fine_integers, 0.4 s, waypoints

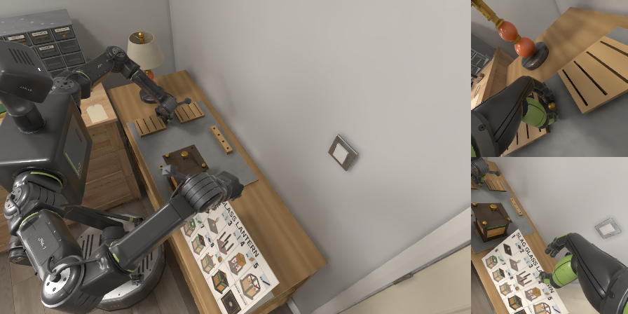R 522 -261 433, 0 1 -100, 65 76 1, 41, tips 15 19 124, 24 75 126, 6 75 125, -10 41 66, -22 39 59. L 362 474 25, 0 -1 -100, 33 -94 1, 25, tips 15 -27 124, 23 -67 126, 6 -67 125, -10 -40 66, -21 -39 59. Base. Camera 443 -654 1130, 17 60 -78, 98 -17 8
52226,-26121,43287,-10822,-29435,-120,4100,1497,1873,12431,2415,7465,12561,616,7480,12511,-979,4066,6551,-2175,3917,5920,36211,47425,2483,30867,5324,50,2548,1500,-2651,12430,2324,-6678,12561,591,-6722,12540,-1009,-4044,6569,-2132,-3902,5918,0,0,0

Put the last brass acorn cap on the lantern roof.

52267,-26058,43277,-10817,-29429,-128,4135,1449,1885,12435,2420,7540,12559,614,7485,12508,-980,4069,6564,-2105,3927,5840,36214,47367,2544,30823,5288,9,908,1510,-3432,12433,2414,-5584,12539,590,-5817,12547,-1017,-4042,6534,-2096,-3907,5920,1,-4,-1
